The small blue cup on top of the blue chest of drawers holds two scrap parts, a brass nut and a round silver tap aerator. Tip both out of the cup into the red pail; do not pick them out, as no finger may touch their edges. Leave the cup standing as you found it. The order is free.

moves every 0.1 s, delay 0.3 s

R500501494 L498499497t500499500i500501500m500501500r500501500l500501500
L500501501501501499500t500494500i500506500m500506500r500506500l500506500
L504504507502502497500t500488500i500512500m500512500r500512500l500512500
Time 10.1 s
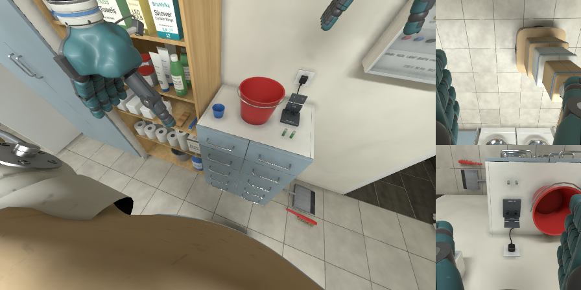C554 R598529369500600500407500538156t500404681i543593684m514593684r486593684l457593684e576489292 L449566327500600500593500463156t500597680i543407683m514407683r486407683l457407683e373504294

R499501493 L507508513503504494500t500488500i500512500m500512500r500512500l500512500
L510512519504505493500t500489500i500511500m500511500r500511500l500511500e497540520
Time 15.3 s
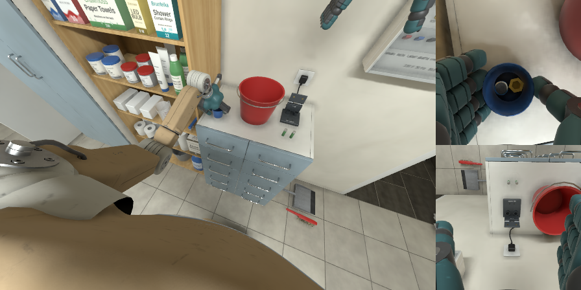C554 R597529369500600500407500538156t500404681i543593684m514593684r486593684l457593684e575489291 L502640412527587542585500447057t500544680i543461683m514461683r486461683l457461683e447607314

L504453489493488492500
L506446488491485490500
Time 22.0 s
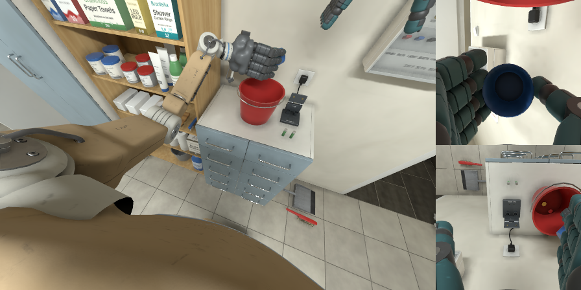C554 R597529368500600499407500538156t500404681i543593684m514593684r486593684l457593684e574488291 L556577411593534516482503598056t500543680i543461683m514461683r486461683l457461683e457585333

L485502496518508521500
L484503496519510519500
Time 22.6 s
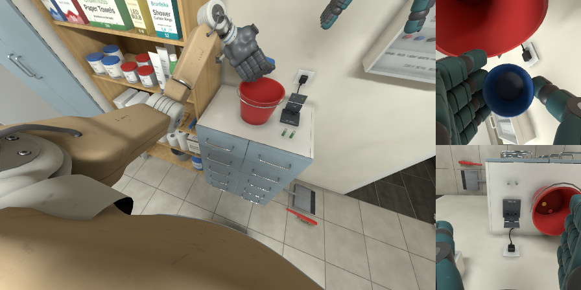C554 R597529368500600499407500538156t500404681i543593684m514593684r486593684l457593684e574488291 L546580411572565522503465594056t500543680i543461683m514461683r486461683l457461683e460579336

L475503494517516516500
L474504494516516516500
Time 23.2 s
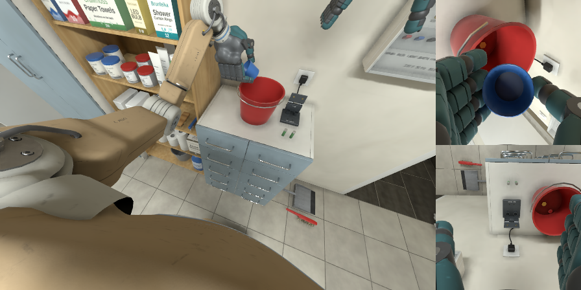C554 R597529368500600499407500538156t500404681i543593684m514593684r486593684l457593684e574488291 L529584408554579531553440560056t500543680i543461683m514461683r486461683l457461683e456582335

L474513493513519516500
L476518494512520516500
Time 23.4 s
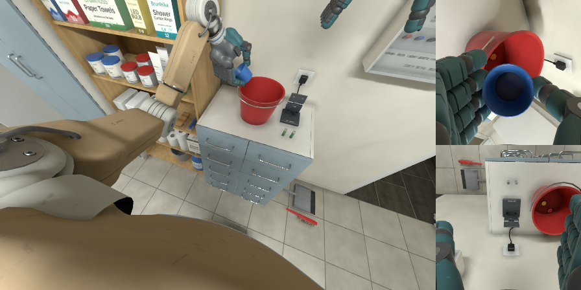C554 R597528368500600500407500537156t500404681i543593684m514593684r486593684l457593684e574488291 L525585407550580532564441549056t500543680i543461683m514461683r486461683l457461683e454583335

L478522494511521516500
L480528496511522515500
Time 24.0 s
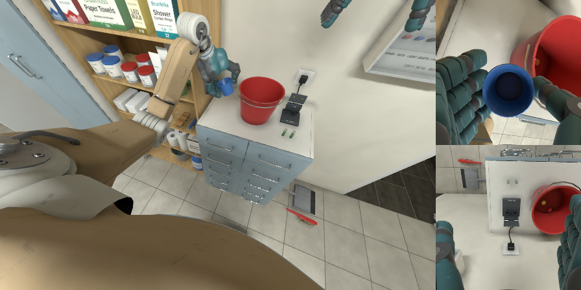C554 R597528368500600500407500537156t500404681i543593684m514593684r486593684l457593684e574487291 L509599405537586535593462496056t500543680i543461683m514461683r486461683l457461683e446591330

L494552508510517512500
L497546507508513509500
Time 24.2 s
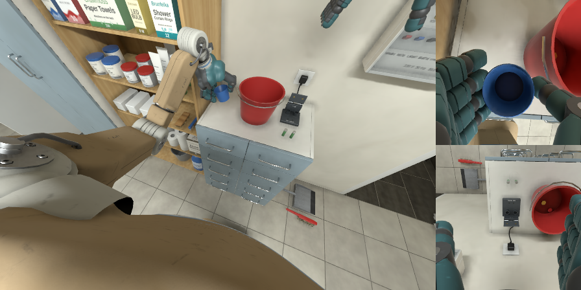C554 R597528368500600500407500537156t500404681i543593684m514593684r486593684l457593684e575487291 L505609406534587537594473478056t500543680i543461683m514461683r486461683l457461683e445595326

L498538506507510507500
L498529505506507505500
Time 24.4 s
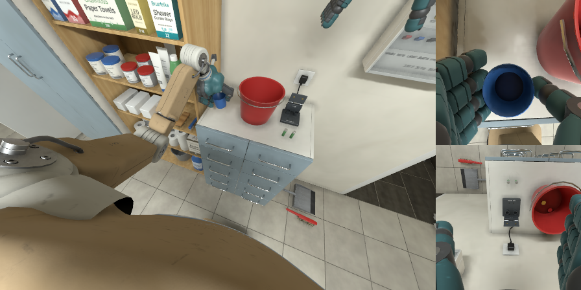C554 R597528368500600500407500537156t500404681i543593684m514593684r486593684l457593684e575487291 L504621408531587538591484463056t500543680i543461683m514461683r486461683l457461683e445600321

L499520503504505504500
L500511501502503503500
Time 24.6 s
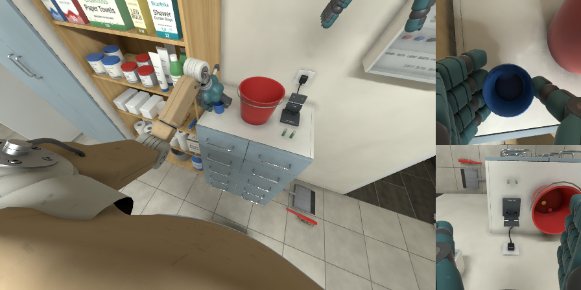C554 R597528368500600500407500537156t500404681i543593684m514593684r486593684l457593684e575487291 L503633410529587540587494452056t500543680i543461683m514461683r486461683l457461683e446605316

L500505500
L500501499501500500500
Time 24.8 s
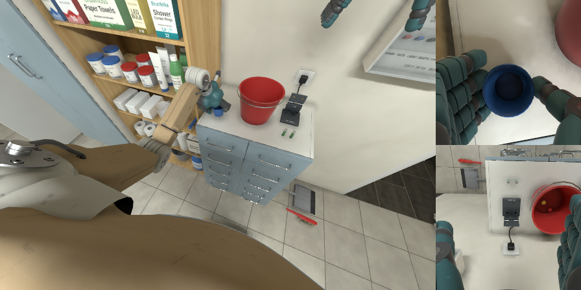C554 R597528369500600501407500537156t500404681i543593684m514593684r486593684l457593684e574487291 L502637411528587542586497449056t500543680i543461683m514461683r486461683l457461683e446606315

L501499499
hold
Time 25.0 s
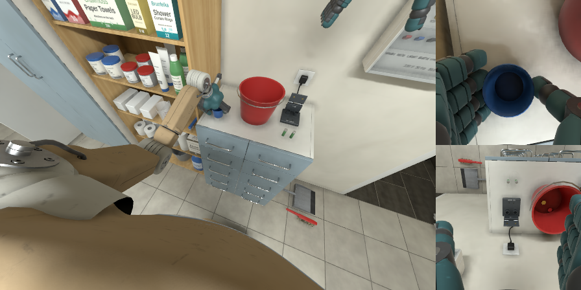C554 R597528369500600501407500537156t500404681i543593684m514593684r486593684l457593684e575487291 L502640412527587542585499447056t500543680i543461683m514461683r486461683l457461683e447607314

hold
L501498498t500493499m500505499r500504499
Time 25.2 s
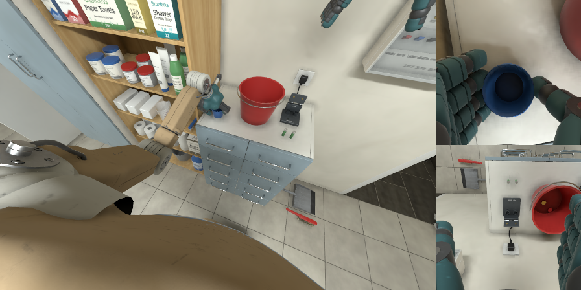C554 R597528369500600500407500537156t500404681i543593684m514593684r486593684l457593684e574487291 L502640412527586542585499447056t500543680i543461683m514461683r486461683l457461683e447607314

L500497498t500498500i500501500m500502500r500501500l500501500
Lt500501500i500499500m500499500r500499500l500499500
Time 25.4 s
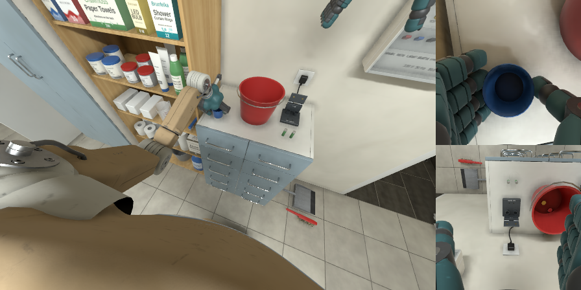C554 R597528368500600500407500537156t500404681i543593684m514593684r486593684l457593684e575488291 L502640412527586543585499447056t500543680i543461683m514461683r486461683l457461683e447607314

L500496498t500501500i500498500m500498500r500498500l500498500
Lt500501500i500498500m500498500r500498500l500498500
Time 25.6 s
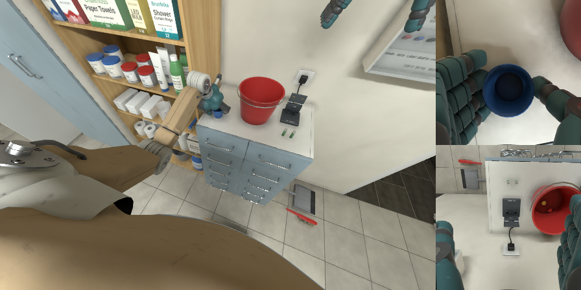C554 R597528368500600500407500537156t500404681i543593684m514593684r486593684l457593684e575488291 L502640412527586542585499447057t500544680i543461683m514461683r486461683l457461683e447607314

L500496498t500502500i500497500m500497500r500497500l500497500
L500495498t500506500i500494500m500494500r500493500l500494500
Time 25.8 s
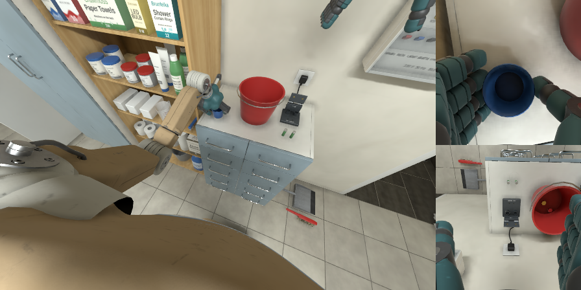C554 R597528368500600500407500537156t500404681i543593684m514593684r486593684l457593684e575488291 L502640412527586542585499447059t500545680i543460683m514460683r486460683l457460683e447607314

L500493497t500513500i500488500m500488500r500486500l500488500
L499488495t500517500i500484500m500484500r500482500l500484500
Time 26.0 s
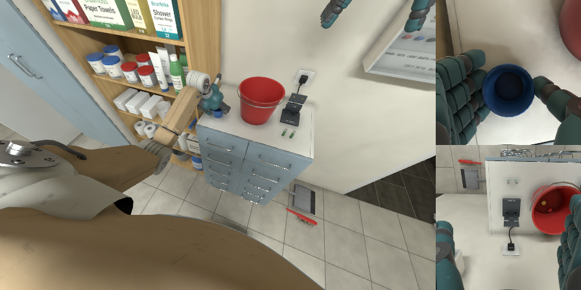C554 R597528368500600500407500537156t500404681i543593684m514593684r486593684l457593684e575488291 L502639412527586542585499447061t500546680i543459683m514459683r486459683l457459683e446607314

L497482492t500518500i500483500m500483500r500482500l500483500
L496471488t500513500i500488500m500488500r500488500l500488500
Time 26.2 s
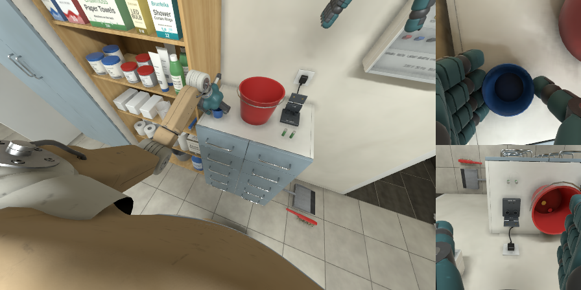C554 R597528368500600500407500537156t500404681i543593684m514593684r486593684l457593684e575488291 L502639412527586542585499447066t500548680i543456683m514456683r486456683l457456683e446607314

L497461485t500508500
L498456482
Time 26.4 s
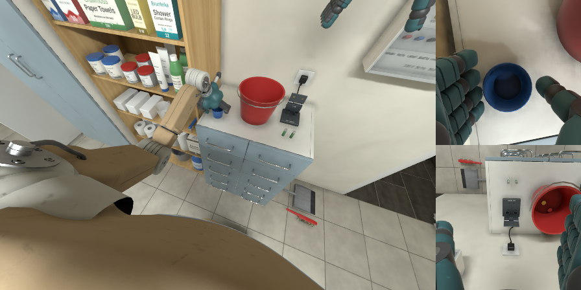C554 R597528368500600500407500537156t500404681i543593684m514593684r486593684l457593684e574488291 L501636411527586543585499447084t500556680i543446683m514446683r486446683l457446683e446607314

L497457482
L497465485
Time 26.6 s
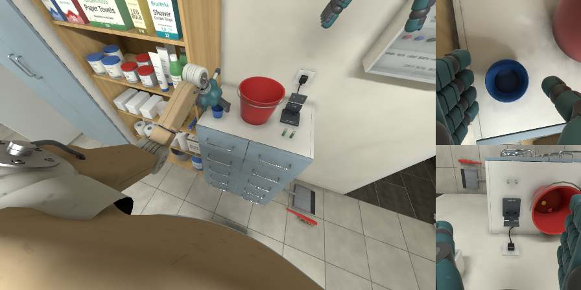C554 R597528368500600500407500537156t500404681i543593684m514593684r486593684l457593684e575488291 L500629408527586543585499447099t500564680i543439683m514439683r486439683l457439683e444606314

L499474490499501501500
L500486494
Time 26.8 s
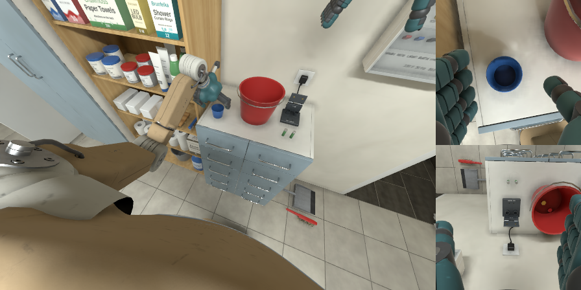C554 R597528368500600500407500537156t500404681i543593684m514593684r486593684l457593684e575488291 L500620405527586543585499447102t500566680i543437683m514437683r486437683l457437683e443605316

L501494497
hold
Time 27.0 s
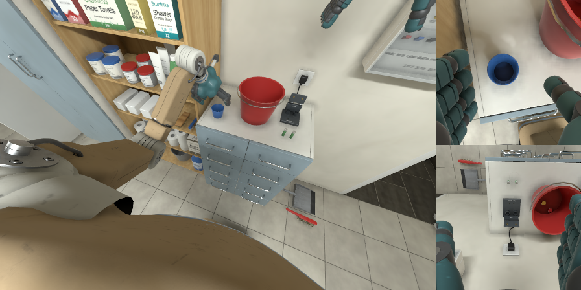C554 R597528368500600500407500537156t500404681i543593684m514593684r486593684l457593684e575488291 L499614402527586543585499447103t500566680i543437683m514437683r486437683l457437683e442603318

hold
hold
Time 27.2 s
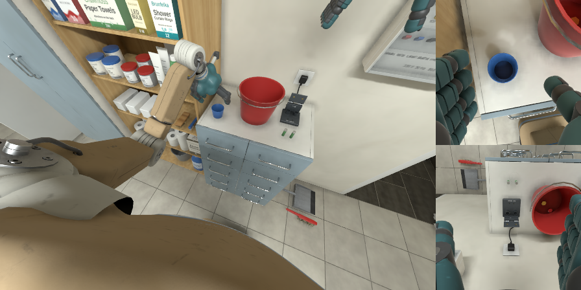C554 R597528368500600500407500537156t500404681i543593684m514593684r486593684l457593684e575488291 L499612401527586542585500447103t500566680i543437683m514437683r486437683l457437683e442602319

hold
L501498499
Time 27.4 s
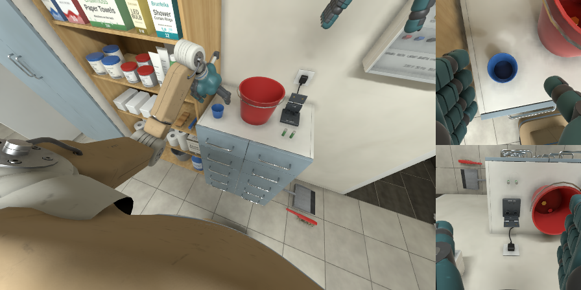C554 R597528368500600500407500537156t500404681i543593684m514593684r486593684l457593684e575488291 L499612401527587542585500447103t500566680i543437683m514437683r486437683l457437683e442602319

hold
L501498499
hold
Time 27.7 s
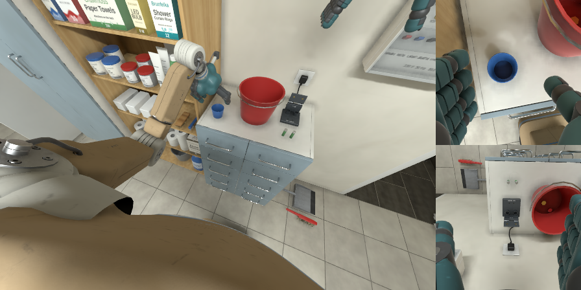C554 R597528368500600500407500537156t500404681i543593684m514593684r486593684l457593684e575488291 L499612401527587542585499447103t500566680i543437683m514437683r486437683l457437683e442602319

hold
hold
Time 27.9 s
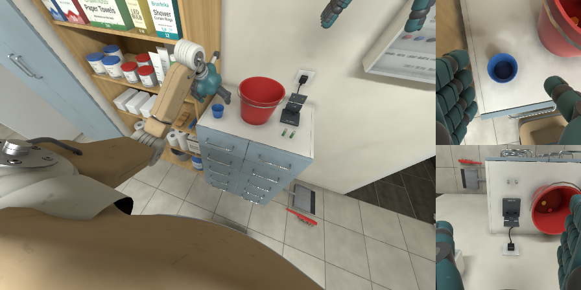C554 R597528368500600500407500537156t500404681i543593684m514593684r486593684l457593684e575488291 L499612402527587542585500447103t500566680i543437683m514437683r486437683l457437683e442602319

hold
hold
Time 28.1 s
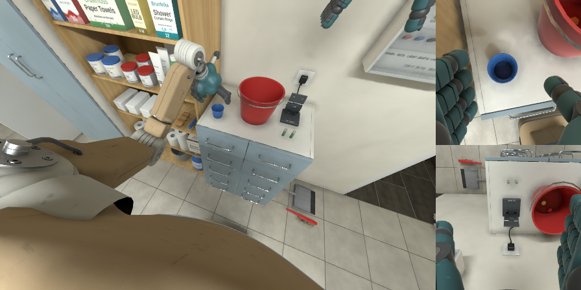C554 R597528368500600500407500537156t500404681i543593684m514593684r486593684l457593684e575488291 L499612402527587542585499447103t500566680i543437683m514437683r486437683l457437683e442602319

hold
hold
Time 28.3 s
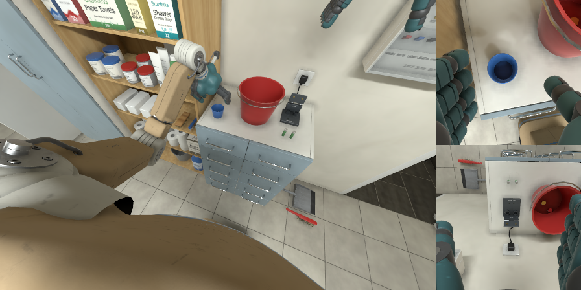C554 R597528368500600500407500537156t500404681i543593684m514593684r486593684l457593684e575488291 L499612402527587542585499447103t500566680i543437683m514437683r486437683l457437683e442602319

hold
hold
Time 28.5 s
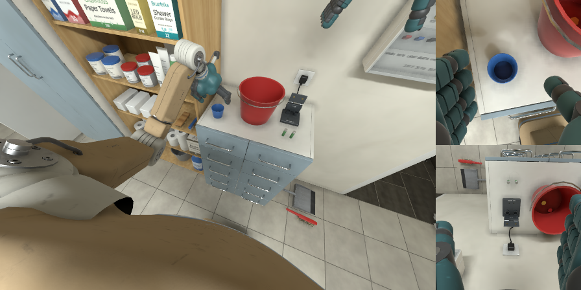C554 R597528368500600500407500537156t500404681i543593684m514593684r486593684l457593684e575488291 L499612402527587542585499447103t500566680i543437683m514437683r486437683l457437683e442602319

hold
hold
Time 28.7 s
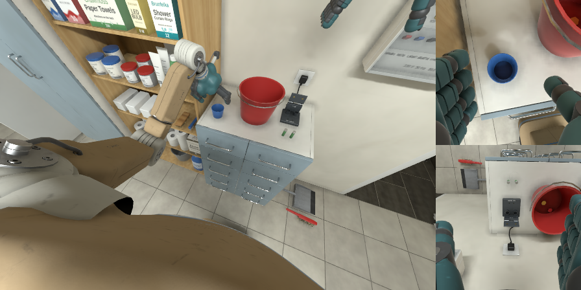C554 R597528368500600500407500537156t500404681i543593684m514593684r486593684l457593684e575488291 L499612402527587542585500447103t500566680i543437683m514437683r486437683l457437683e442602319

done
